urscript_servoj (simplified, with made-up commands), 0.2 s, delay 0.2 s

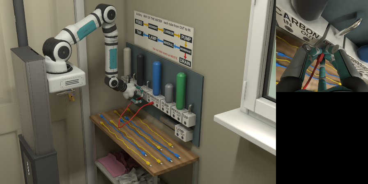R joints -12 60 122 14 -56 108, 606 66 1002, 81 -3 -59, -22 -95 -24, 14, tips 0 -13 142, 13 -4 144, 7 12 143, -9 15 145, -16 -7 145. Torso joints 945. Base. Camera -578 -1834 1956, 48 79 -38, 85 -52 -1
servoj([-0.2079, 1.0465, 2.1284, 0.2420, -0.9759, 1.8886])
rq_move(233)
set_thumb([0.000, -0.013, 0.142])
set_index([0.013, -0.004, 0.144])
set_middle([0.007, 0.012, 0.143])
set_ring([-0.009, 0.015, 0.145])
set_little([-0.016, -0.007, 0.145])
set_torso([0.945])
set_base([0.000, 0.000, 0.0000])

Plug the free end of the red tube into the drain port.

servoj([-0.2128, 1.0631, 2.1431, 0.2398, -1.0375, 1.8942])
set_thumb([0.000, -0.014, 0.142])
set_index([0.016, -0.005, 0.143])
set_middle([0.007, 0.011, 0.142])
set_ring([-0.008, 0.014, 0.144])
set_little([-0.015, -0.005, 0.144])
set_base([0.000, 0.000, -0.0001])
